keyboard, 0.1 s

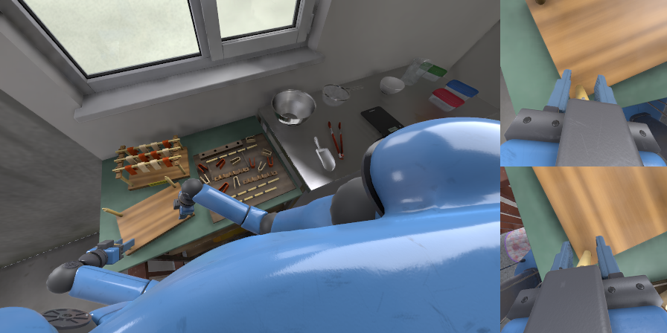R -311 760 205, -45 88 -14, -29 0 96, 39. L -519 760 76, -1 88 48, 100 0 2, 39. Base. Camera 827, 0 86 51, 100 0 0

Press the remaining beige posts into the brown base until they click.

R> d1 r1 L> a1 r1 s2
